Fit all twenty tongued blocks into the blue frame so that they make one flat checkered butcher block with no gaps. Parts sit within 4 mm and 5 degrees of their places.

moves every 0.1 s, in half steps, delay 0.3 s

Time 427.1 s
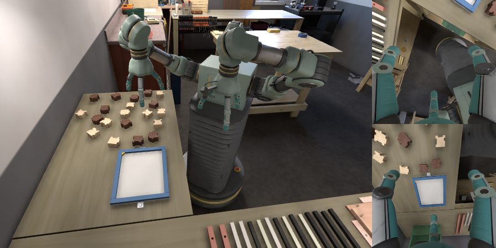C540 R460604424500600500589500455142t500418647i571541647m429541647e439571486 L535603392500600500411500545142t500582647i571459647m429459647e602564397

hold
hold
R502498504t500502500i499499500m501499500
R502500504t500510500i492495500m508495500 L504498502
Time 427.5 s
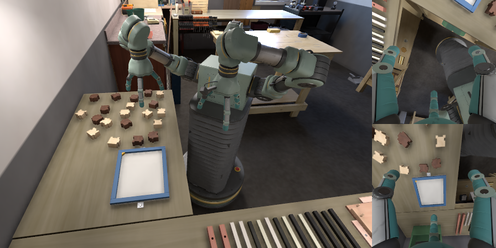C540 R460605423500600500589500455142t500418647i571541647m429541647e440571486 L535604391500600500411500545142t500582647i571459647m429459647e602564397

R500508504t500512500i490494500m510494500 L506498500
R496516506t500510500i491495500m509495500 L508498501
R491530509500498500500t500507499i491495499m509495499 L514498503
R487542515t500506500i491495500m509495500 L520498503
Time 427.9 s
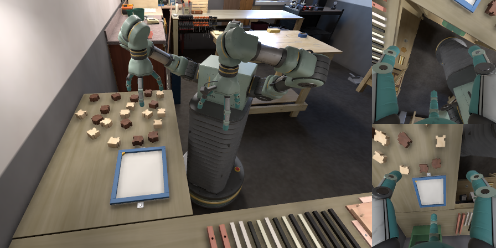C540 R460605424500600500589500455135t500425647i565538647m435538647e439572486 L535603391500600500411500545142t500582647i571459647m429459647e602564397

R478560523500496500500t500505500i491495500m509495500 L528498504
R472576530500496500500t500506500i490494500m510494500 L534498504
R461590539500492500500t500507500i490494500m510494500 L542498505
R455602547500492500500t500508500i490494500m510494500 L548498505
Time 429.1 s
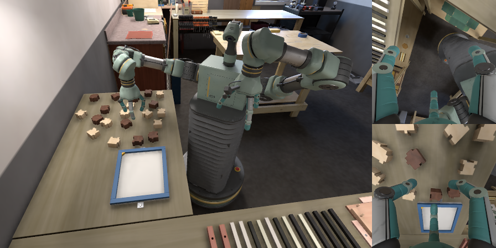C540 R437645444500600500594500467069t500454647i535521647m465521647e421599509 L555604393500600500411500545142t500582647i571459647m429459647e620566397

R384526608500482502500t500502500i505503501m495503501 L572498505
R382514610500482500500 L572498505
R382506610500480500500 L572498505
R380502610500480502500i502501500m498501500 L572498507
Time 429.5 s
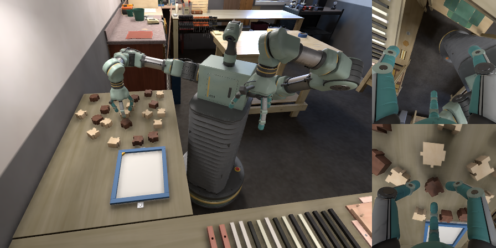C540 R418656461500600500597500477056t500461646i530517646m470517646e419609528 L566604394500600500411500545142t500582647i571459647m429459647e631567399

R382498608502480502500 L570498505
R387496605502480502500 L568498505
R393494599502482502500 L564498504
R399496593500482502500 L558498504
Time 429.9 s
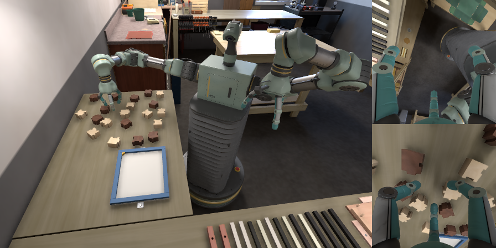C540 R397657479501600499599499487062t500461646i534520647m466520647e422615542 L578603394500600500411500545142t500582647i571459647m429459647e642570402

R406496588500484502500 L550498503
R412496580500486502500 L544498503
R423494571502488502500 L536500504
R432494562502488502500 L528498504
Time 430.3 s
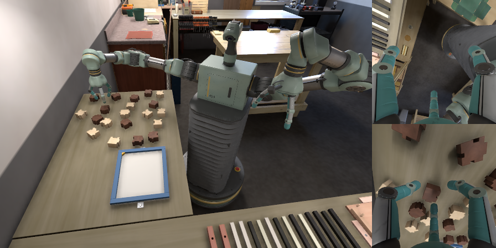C540 R381657494501600500600499497063t500461646i534520647m466520646e423617548 L587603395500600500411500545142t500582647i571459647m429459647e651572406

R442494552502490502500 L520498501
R453496547500492502500 L516498501
R461496537500494502500
R472496530500494502500e497482482
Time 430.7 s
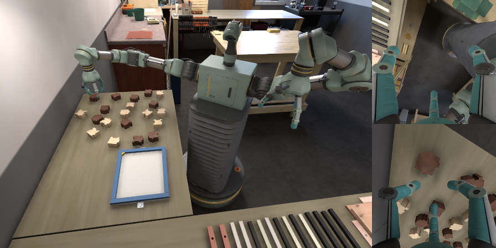C540 R367657507501600500600499504063t500461646i534520647m466520646e423616546 L593603396500600500411500545142t500582647i571459647m429459647e656574409

R478502523
R485508515
R491516511
R495522508
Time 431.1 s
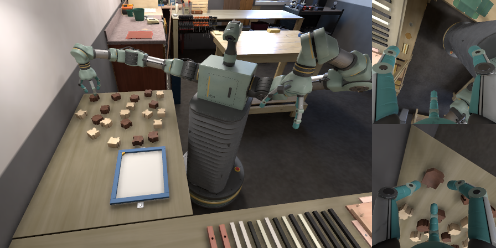C540 R358658515501600500600499509063t500461646i534520647m466520646e422614542 L595603396500600500411500545142t500582647i571459647m429459647e657574409

R500520504500498500500
R502514502
L504498500
hold
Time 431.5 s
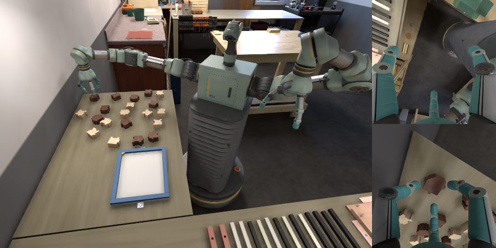C540 R356660516500600500600500510063t500461646i534520647m466520646e421613541 L595603395500600500411500545142t500582647i571459647m429459647e657574409

hold
hold
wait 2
R506494502 L506498502
R506492502
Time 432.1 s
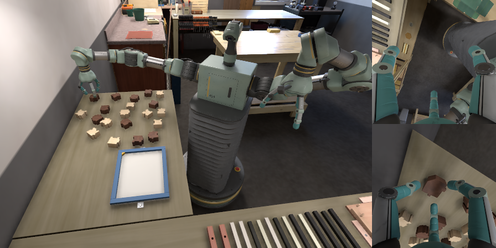C540 R356663516500600500599500511063t500461646i534520647m466520646e421614541 L595603395500600500411500545142t500582647i571459647m429459647e657574409

R506492502
hold
hold
R504500500
R504506500
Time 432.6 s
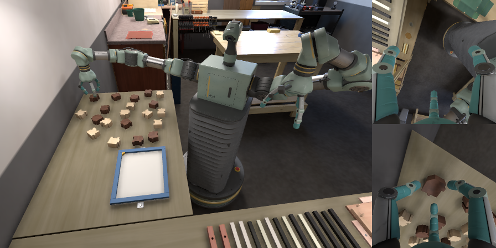C540 R357662517500600500599500511063t500461646i534520647m466520646e421614542 L595603396500600500411500545142t500582647i571459647m429459647e658574410

R506516500500502502500
R504524500
R504524502
R504518500500500500500
hold
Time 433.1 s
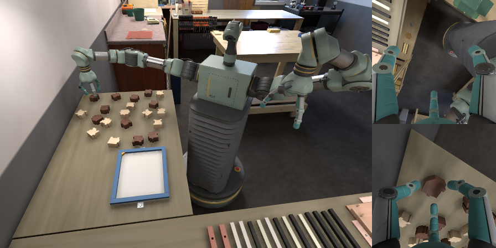C540 R357663516500600500599500511063t500461646i534520647m466520646e422615542 L595603396500600500411500545142t500582647i571459647m429459647e658574410

hold
hold
R502496502t500503500i497498500m503498500
Rt500511500i490494500m510494500
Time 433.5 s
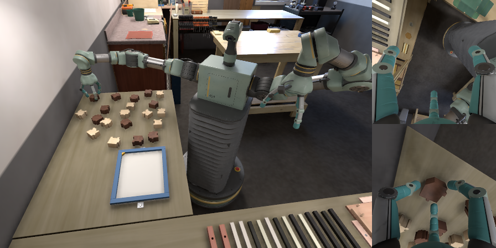C540 R357667516500600500600500510063t500461646i534520647m466520646e422616543 L595603396500600500411500545142t500582647i571459647m429459647e658574410

Rt500511500i490494500m510494500
Rt500511500i490494500m510494500
Rt500501499i497498498m504498498
Rt500505497i491495496m509495496
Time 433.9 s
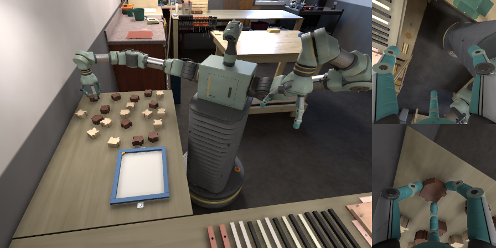C540 R357668516500600500600500510055t500465646i531518647m469518647e422616543 L595603396500600500411500545142t500582647i571459647m429459647e658574410

Rt500510496i486492494m514492494
Ri485492494
Ri486493495
hold
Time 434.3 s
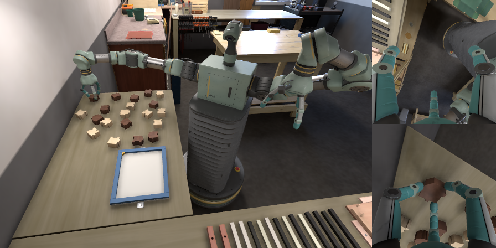C540 R357667516500600500600500510050t500467647i529516647m472516647e422616543 L595603396500600500411500545142t500582647i571459647m429459647e658574410

Rm514493495
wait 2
R504492500
R504484500
R504468500
R506452498
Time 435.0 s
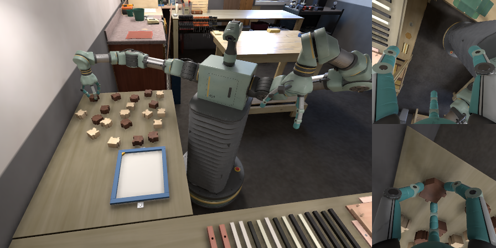C540 R357668516500600500600500510048t500468646i528516646m472516646e422616543 L595603396500600500411500545142t500582647i571459647m429459647e658574410

R511438487
R522434471
R542442443500498500500
R560458416
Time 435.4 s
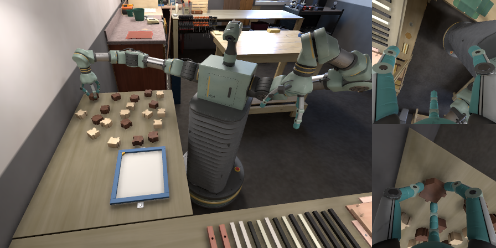C540 R357664516500600500600500510048t500468646i528516646m472516646e422615543 L595603396500600500411500545142t500582647i571459647m429459647e658574410

R578476391
R589488376
R595494366
R598496360500498498500
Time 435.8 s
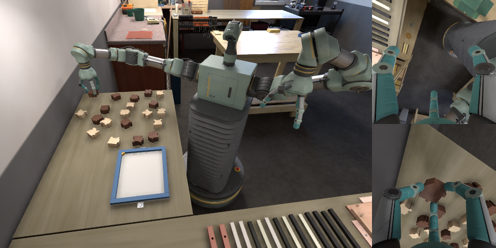C540 R362655508500600500599500511048t500468646i528516646m472516646e422613542 L595603396500600500411500545142t500582647i571459647m429459647e658574410

R598498360498498498500
R600498360e489478431
R598498360498498500500e491478423
R598496360e492474407
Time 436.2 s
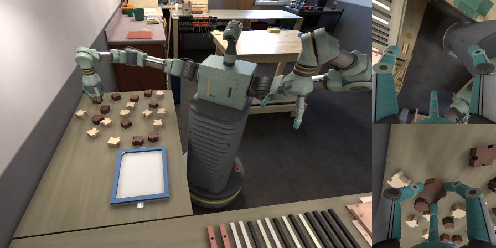C540 R377653486499600500599500511048t500468646i528516646m472516646e421612539 L595603396500600500411500545142t500582647i571459647m429459647e658574410

R598496360
R598496360
R598496360498498498500
R598496360
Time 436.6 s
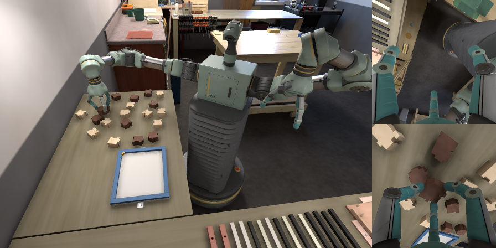C540 R393654462499600500599501512048t500469646i528516646m472516646e419608526 L595603396500600500411500545142t500582647i571459647m429459647e658574410

R598496362
R598496362498498500500
R596498362
R593498364
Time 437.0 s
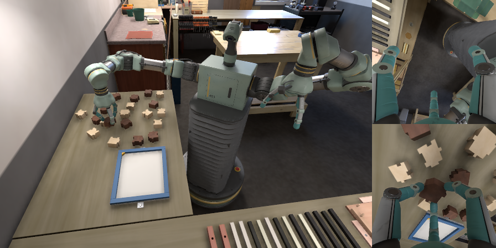C540 R410653438500600500599500513048t500469646i528516646m472516646e420605507 L596603395500600500411500545142t500582647i571459647m429459647e658574410

R587498374
R578502387498498500500
R560512416
R542524443
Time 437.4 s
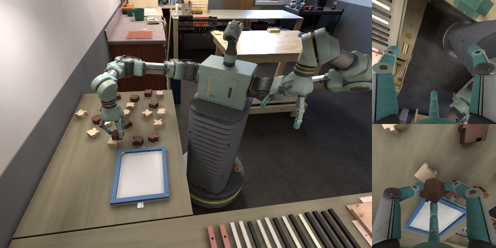C540 R426653414500600500599500514048t500469646i528516646m472516646e426604484 L596603395500600500411500545142t500582647i571459647m429459647e658574410

R522534471 L500496504
R509536489
R502530498
R500518502
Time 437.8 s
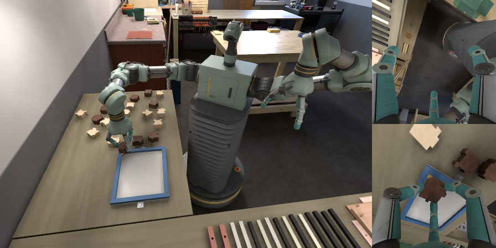C540 R437656397500600499599500515048t500469646i528516646m472516646e434605468 L596604395500600500411500545142t500582647i571459647m429459647e658574410

Rt500510497i486494496m515494495
hold
hold
hold
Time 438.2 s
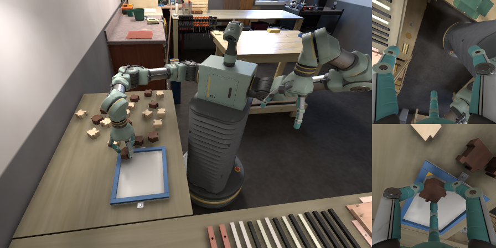C540 R439661395500600499599500515048t500469646i528516646m472516646e434608466 L596603395500600500411500545142t500582647i571459647m429459647e658574410

hold
R500498504
R498498504
Rt500509497i485494495
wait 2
R500500502502502500500
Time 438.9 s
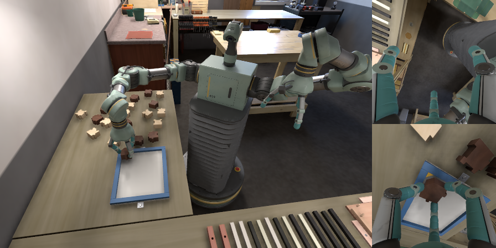C540 R438662395500600499599500515048t500469646i528516647m472517646e434609466 L596603395500600500411500545142t500582647i571459647m429459647e658574410

hold
R500502502
hold
hold
hold
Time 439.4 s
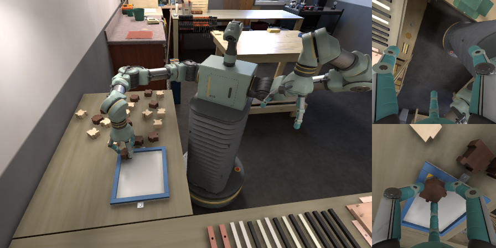C540 R438662395500600499599500514048t500469646i528517647m472517646e434609466 L596603395500600500411500545142t500582647i571459647m429459647e658574410

R498500502502500500500
R498502502
R500504502
R500504502
hold
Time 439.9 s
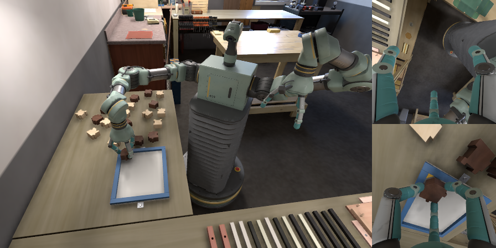C540 R438663395500600500599500514048t500469646i528517647m472517646e434609466 L596603395500600500411500545142t500582647i571459647m429459647e658574410

R500500504
hold
hold
hold
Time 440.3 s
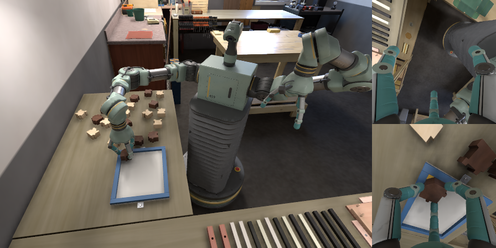C540 R438664395500600501599500514048t500469646i528517647m472517646e435609465 L596603395500600500411500545142t500582647i571459647m429459647e658574410

R500502502
R500508502
R498510502
R500510504
R500506504
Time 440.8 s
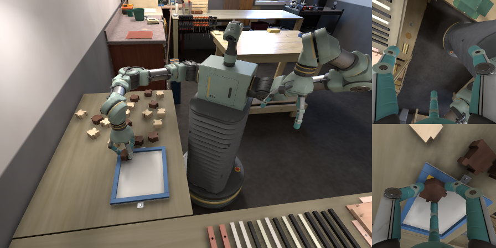C540 R438664395500600501599500514048t500469646i528517647m472517646e434609465 L596603395500600500411500545142t500582647i571459647m429459647e658574410

hold
hold
R500504502
hold
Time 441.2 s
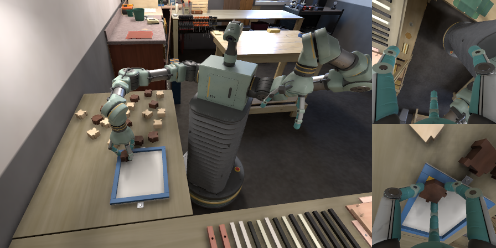C540 R437666395500600501599500514048t500469646i528517647m472517646e434610466 L596603395500600500411500545142t500582647i571459647m429459647e658574410

R500506502
R500508502
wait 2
R500502502t500504499i492497498m507496498
R500500502t500499500i499500500m500500501
R500498502t500498500i501501500m499501500
R500496504t500497500i502501500m498501500
R500490504t500497500i503502500m497502500
R500482504t500495500i504502500m496503500
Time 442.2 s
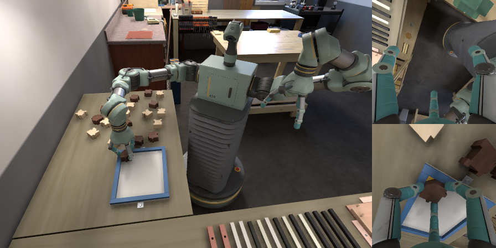C540 R438666395500600501599500514049t500469646i529517647m472517647e434611465 L596603395500600500411500545142t500582647i571459647m429459647e658574410

R500478502m496502500
R500478502t500497501
Rm499500500
hold
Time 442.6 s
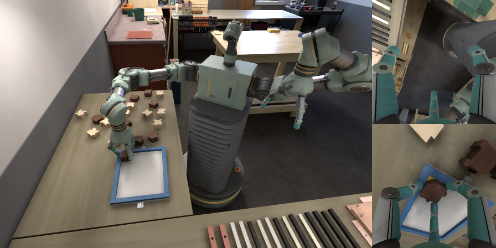C540 R437665395500600501599500514055t500465646i531518647m469518647e434610466 L596603395500600500411500545142t500582647i571459647m429459647e658574410

Rt500499500
R502496502
hold
hold
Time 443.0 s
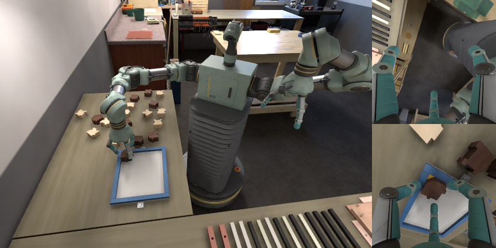C540 R437662395500600501599500514062t500462647i534520647m466520647e435608465 L596603395500600500411500545142t500582647i571459647m429459647e658574410

hold
R500494504
R500488504
R499476508500496500500
R503468514500492500500
R506470536500478500500
R508480561500462500500
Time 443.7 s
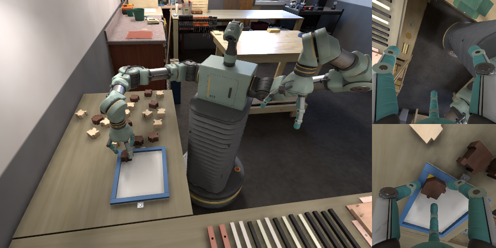C540 R437662395500600501599500514063t500461647i534520647m466520647e435608465 L596603395500600500411500545142t500582647i571459647m429459647e658574410

R510490593500440500500
R514496617500424500500
R517496633500414500500
R519498640500410498500
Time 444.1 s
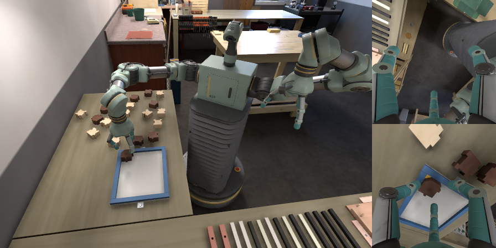C540 R438657400500600501597500525063t500461647i534520647m466520647e433605470 L596603395500600500411500545142t500582647i571459647m429459647e658574410

R518498642500406498500
R520498642502406498500
R520498642502406498500
R520498642502406500500
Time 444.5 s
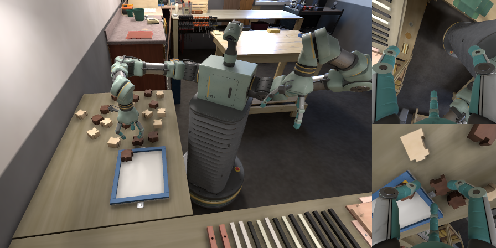C540 R440657420499600500575501566063t500461647i534520647m466520647e424604489 L596603396500600500411500545142t500582647i571459647m429459647e658574410

R518498642500406500500
R519498640500406498500
R519504632500412498500
R518512619502420498500
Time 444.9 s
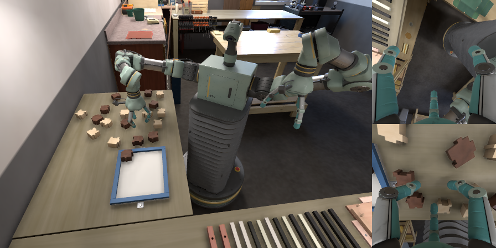C540 R443657441499600500535500594063t500461647i534520647m466520647e420605510 L596603395500600500411500545142t500582647i571459647m429459647e658574410

R514520593502438500500
R510524565502456500500
R506520534502476500500
R503514516
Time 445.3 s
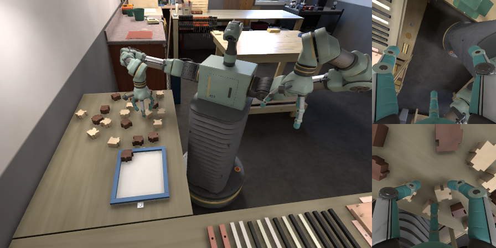C540 R447658467500600499477501597063t500461647i534520647m466520647e420609532 L596603396500600500411500545142t500582647i571459647m429459647e658574410

R502506506500496500500
hold
hold
hold
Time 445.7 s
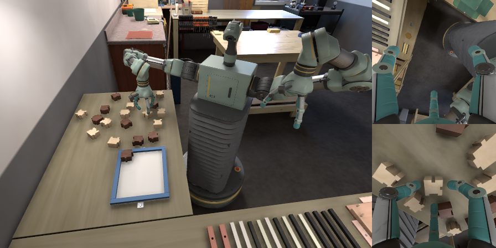C540 R448662475500600500458500591063t500461647i534520647m466520647e421613539 L596603395500600500411500545142t500582647i571459647m429459647e658574410

hold
hold
R502498498
hold
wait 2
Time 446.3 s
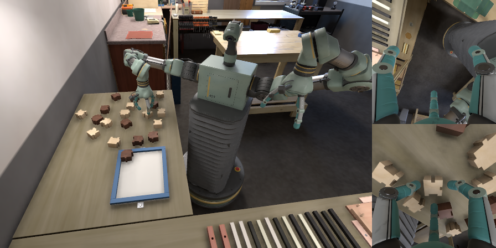C540 R448662476500600500457500590063t500461647i534520647m466520647e421613540 L596603395500600500411500545142t500582647i571459647m429459647e658574410

hold
R502502502
R502508502
R502518502
R502526502
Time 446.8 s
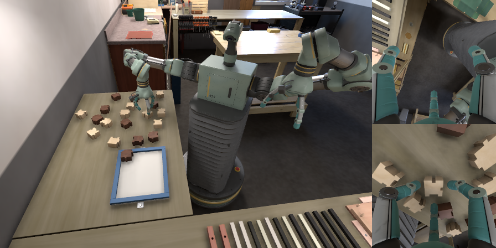C540 R448662475500600500457500590063t500461647i534520647m466520647e421613539 L596603395500600500411500545142t500582647i571459647m429459647e658574410

R502526502
R502520502
hold
hold
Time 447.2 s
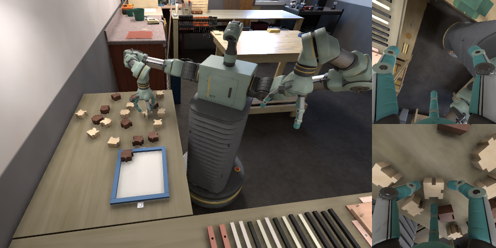C540 R448666475500600500457500590063t500461647i534520647m466520647e421614540 L596603395500600500411500545142t500582647i571459647m429459647e658574410

hold
Rt500504500i496498500m504498500
Rt500512500i489494500m511494500
Rt500512500m511494500
Rt500513500i489494500m511493500
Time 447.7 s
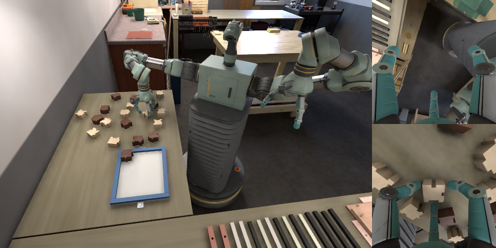C540 R448668475500600500457500590063t500461647i534520647m466520647e421615540 L596603395500600500411500545142t500582647i571459647m429459647e658574410

Rt500499499i501499499m511493500
Rt500504498i497495498m503498499
Rt500509497i491492496m505497497
Rt500514496i485491495m507496495
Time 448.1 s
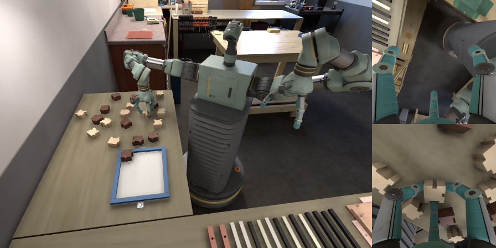C540 R448668475500600500457500590045t500469648i527519648m477514647e421615540 L596603395500600500411500545142t500582647i571459647m429459647e658574410

Rt500516495i481488493m512493494
Rm512492494
Ri483487493
Ri484487493
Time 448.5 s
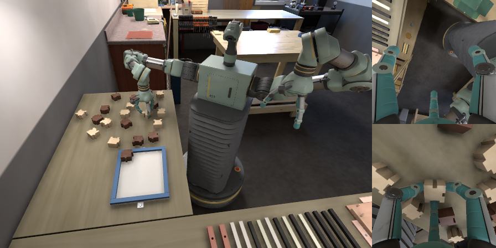C540 R448668475500600500457500590043t500470647i528519647m479513647e421615540 L596603395500600500411500545142t500582647i571459647m429459647e658574410

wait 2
R500494500
R500486500i485486493m512494494
R502470500500502500500
R502452498500504500500
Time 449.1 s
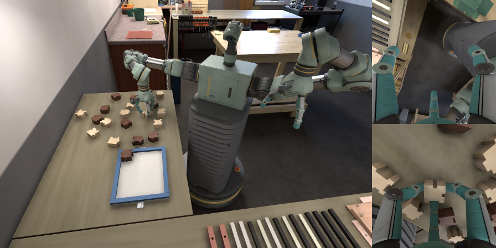C540 R448668475500600500457500590042t500470647i527519647m479512646e421615540 L596603395500600500411500545142t500582647i571459647m429459647e658574410

R501440486500512500500
R498436470500524500500
R494446441500544500500
R492460415500562500500e492456415
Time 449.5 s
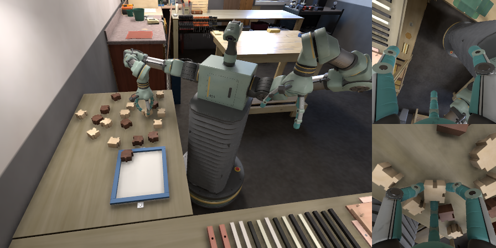C540 R448663475500600500459500591042t500470647i527518647m479513645e421614539 L596603395500600500411500545142t500582647i571459647m429459647e658574410

R491478393502578500500e493458393
R490490381502588500500e498464384
R488496377500594502500
R488498377500596502500
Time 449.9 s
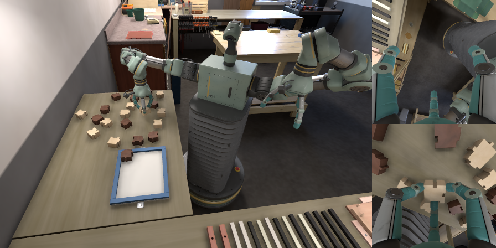C540 R447654464500600500484500599042t500470647i527518647m479513645e420608530 L596603396500600500411500545142t500582647i571459647m429459647e658574410

R488496377500594502500
R488498375500594502500
R486498375498594502500
R488498375498594502500i485485493m511494496
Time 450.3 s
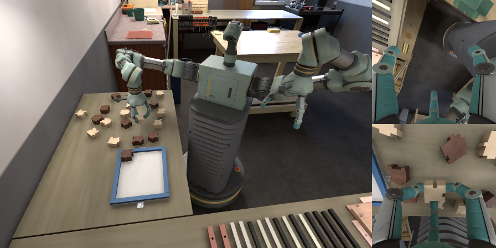C540 R445654446500600501531499595042t500470647i527518647m479513645e420603511 L596603395500600500411500545142t500582647i571459647m429459647e658574410

R486498377500594502500
R488496377500594502500
R488496377500596502500
R488498377500594504500
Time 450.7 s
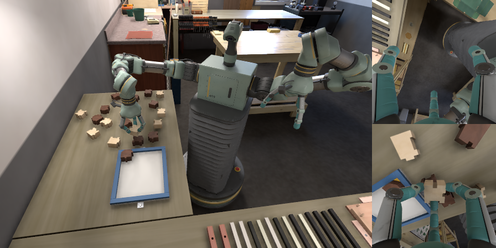C540 R442654421500600501581499559042t500470647i527518647m479513646e424603491 L596603395500600500411500545142t500582647i571459647m429459647e658574410

R488500381498590504500
R489504391498582504500
R492510415498566502500
R492514441498548502500
